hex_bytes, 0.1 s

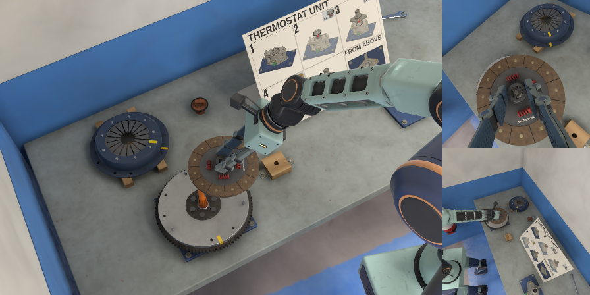R -56 1043 695, -58 81 5, 9 0 100, 33. Base. Camera 1254, -5 82 57, 100 6 0

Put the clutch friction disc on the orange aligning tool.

87F7958A28478037ABDA5800800800
